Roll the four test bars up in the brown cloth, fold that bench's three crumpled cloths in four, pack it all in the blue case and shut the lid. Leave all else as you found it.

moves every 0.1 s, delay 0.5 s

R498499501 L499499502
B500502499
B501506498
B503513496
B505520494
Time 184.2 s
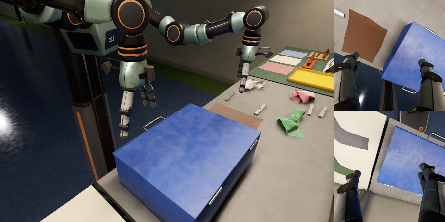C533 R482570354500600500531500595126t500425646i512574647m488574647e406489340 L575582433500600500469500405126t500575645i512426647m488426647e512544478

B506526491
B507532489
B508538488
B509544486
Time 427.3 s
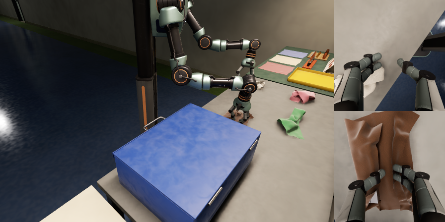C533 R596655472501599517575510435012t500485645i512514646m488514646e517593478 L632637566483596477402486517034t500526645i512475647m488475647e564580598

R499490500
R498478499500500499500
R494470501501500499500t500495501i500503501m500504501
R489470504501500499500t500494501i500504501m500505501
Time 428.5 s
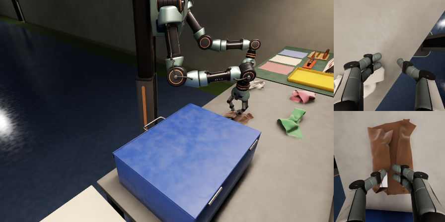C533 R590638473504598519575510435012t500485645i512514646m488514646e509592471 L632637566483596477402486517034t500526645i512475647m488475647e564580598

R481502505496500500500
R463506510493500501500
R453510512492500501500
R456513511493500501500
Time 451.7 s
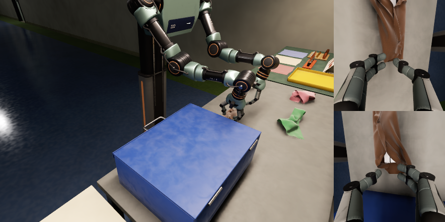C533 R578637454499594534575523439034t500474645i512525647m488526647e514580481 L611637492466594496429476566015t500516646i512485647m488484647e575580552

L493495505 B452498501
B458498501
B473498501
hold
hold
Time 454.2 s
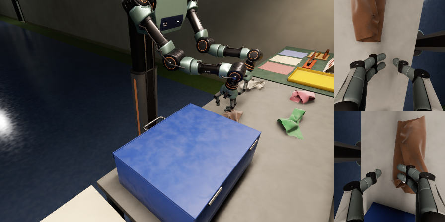C533 R582637482493594533585523452034t500474645i512525647m488526647e517580500 L608637525467594491419476553015t500516646i512485647m488484647e564580581

B508505536
B504503521
hold
hold
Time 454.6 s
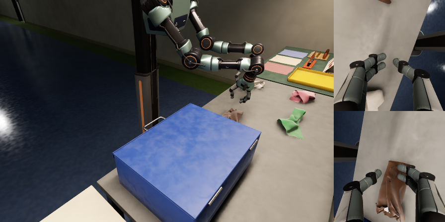C533 R606637506486594531593523470034t500474645i512525647m488526647e539580509 L623637553469594484409477535015t500516646i512485647m488484647e569580597

hold
hold
hold
hold
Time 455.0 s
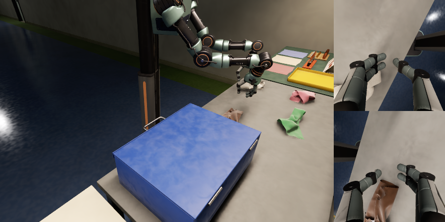C533 R616637518483594529595523479034t500474645i512525647m488526647e546580513 L629637567471594481407476527015t500516646i512485647m488484647e569580604

hold
hold
hold
hold
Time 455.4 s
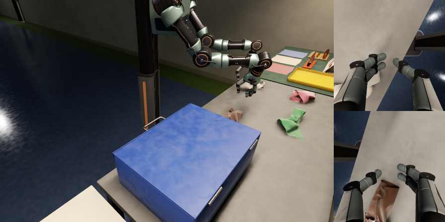C533 R615637517484594530595523479034t500474645i512525647m488526647e546580513 L628637566471594481407476527015t500516646i512485647m488484647e569580603

R490500486497504498500t500497500i500503500m500502500
R480501472494508496500
R474502464493510495500
R474502464493510495500
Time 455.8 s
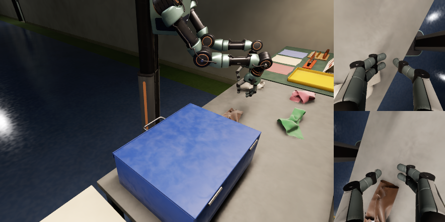C533 R616637517484594530595523479034t500474645i512525647m488526647e546580513 L628637566471594481407477527015t500516646i512485647m488484647e569580603

R475502464493509495500
R476502466493509495500
R477502466493510495500
R477503467494510495500
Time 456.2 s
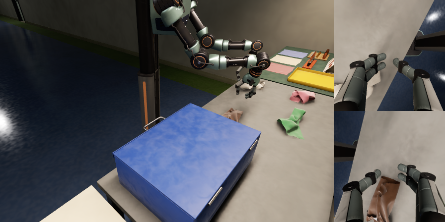C533 R611637510489596526594518471039t500472645i512527647m488527647e537586511 L628637566471594481407476527015t500516646i512485647m488484647e569580603

R476502465493509495500
R475502465493509495500
R476502466493510495500
R477503467493510495500
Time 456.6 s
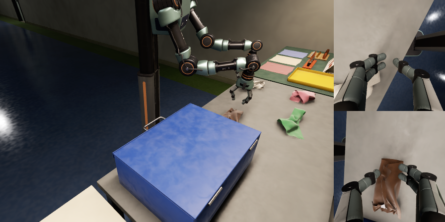C533 R601638495500599517590508457040t500471645i512528647m488528647e523592504 L628637566471594481407476527015t500516646i512485647m488484647e570580603

R477502466493509495500
R478502469494509495500
R486501480496506497500
hold
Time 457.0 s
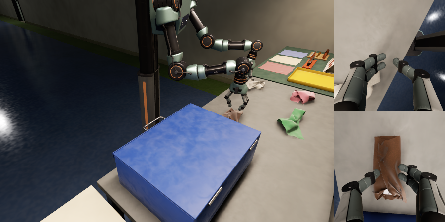C533 R592640480509599506583496444040t500471645i512528647m488528647e508594494 L628637566471594481407476527015t500516646i512485647m488484647e570580603

hold
hold
hold
R501507502t500503500i500497500m500497500
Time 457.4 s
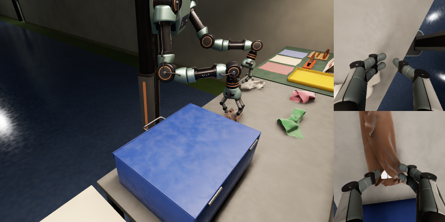C533 R583641466516599496574485435040t500471645i512528647m488528647e496592484 L628637566471594481407476527015t500516646i512485647m488484647e570580603

R503514503t500505499i500496499m500496499
R503515503t500503500i500497500m500498500
R503512502t500506499i500496499m500496499
R501510502t500499500i500500501m500500501
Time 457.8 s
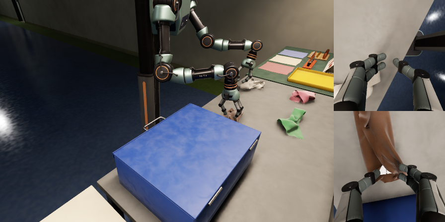C533 R583641465516599495574485434040t500471645i512528647m488528647e496592484 L628637566471594481407476527015t500516646i512485647m488484647e570580603

R499508501
hold
hold
Rt500499501
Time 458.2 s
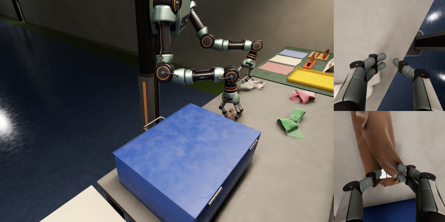C533 R584647466516599495574485434033t500475645i512525646m488525646e498593487 L628637566471594481407477527015t500516646i512485647m488484647e570580603

hold
hold
hold
Rt500505500i500494499m500494499
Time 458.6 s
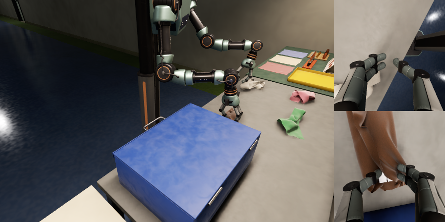C533 R584649466516599495574485434034t500474645i512525647m488525647e498593488 L628637566471594481407477527015t500516646i512485647m488484647e570580603

hold
Rt500506500i500494500m500494500
Rt500506500i500495500m500495500
R500500500t500506500i500495500m500495500
Rt500505500i500495500m500495500
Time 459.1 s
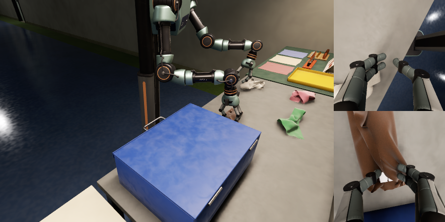C533 R584649466516599495574485434033t500474646i512524647m488524647e498593488 L628637566471594481407476527015t500516646i512485647m488484647e570580603

Rt500505500i500495500m500495500
Rt500505500i500495500m500495500
Rt500505500i500495500m500495500
Rt500505500i500495500m500495500
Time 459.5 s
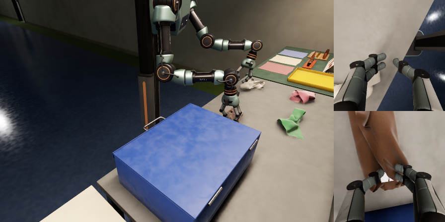C533 R584650466516599495574485434018t500482646i512517647m488517647e498593488 L628637566471594481407476527015t500516646i512485647m488484647e570580603

Rt500505500i500495500m500495500
Rt500505500i500495500m500495500
Rt500505500i500495500m500495500
Rt500505500i500495500m500494500
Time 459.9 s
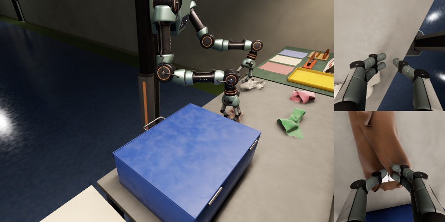C533 R584650466516599495574485434007t500488646i512512647m488512647e498593488 L628637566471594481407477527015t500516646i512485647m488484647e570580603

Rt500506500i500494500m500494500
Rt500505498i500496498m500496498
R499499501t500518491i500486493m500485493
Rt500529482i500477487m500476487
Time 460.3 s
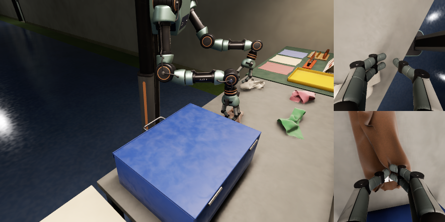C533 R584650466516599495574485434000t500493646i512507647m488507647e498593488 L628637566471594481407476527015t500516646i512485647m488484647e570580603

Rt500533478i500473485m500472484
Ri500474485
Rt500530479m500475485
Ri500477486
hold
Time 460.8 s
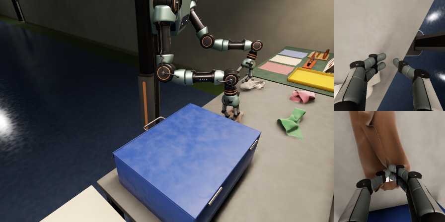C533 R584650466516599495574485434000t500495646i512504647m488505647e498593488 L628637566471594481407476527015t500516646i512485647m488484647e570580603

hold
R497492503500500499500
R494486505
R492484507501500499500
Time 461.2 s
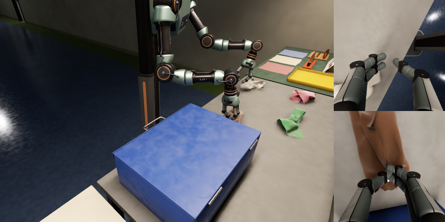C533 R584650466516599495574485434000t500498645i512502646m488501646e498593488 L628637566471594481407476527015t500516646i512485647m488484647e570580603

R491487508501500499500
R489492509500500498500
R487497511499500497500
R486501512498500497500
R487503512498500497500
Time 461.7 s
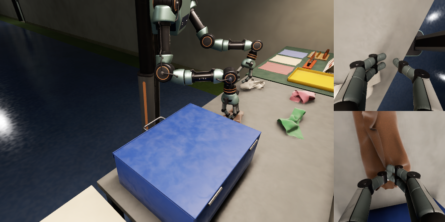C533 R583646467517598495574484434000t500498645i512502646m488501646e495593487 L628637566471594481407476527015t500516646i512485647m488484647e570580603

R488504511499500497500
R489505509499500498500
R490505508498500498500
R491506508
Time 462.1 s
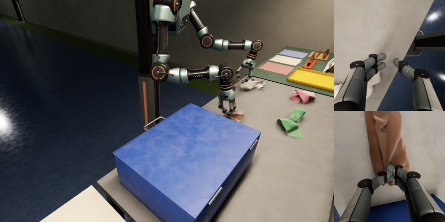C533 R578644471520598495573482434000t500498645i512502646m488501646e488593489 L628637566471594481407476527015t500516646i512485647m488484647e570580603

R491506509499500498500
R492505508498500498500
R494503505
hold
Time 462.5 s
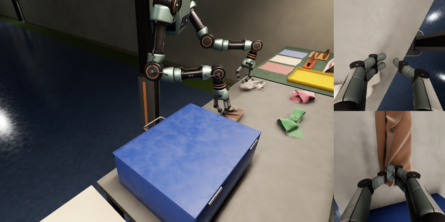C533 R574646475523597493572478435000t500498645i512502646m488501646e481593493 L628637566471594481407476527015t500516646i512485647m488484647e570580603

R499499500
hold
hold
hold
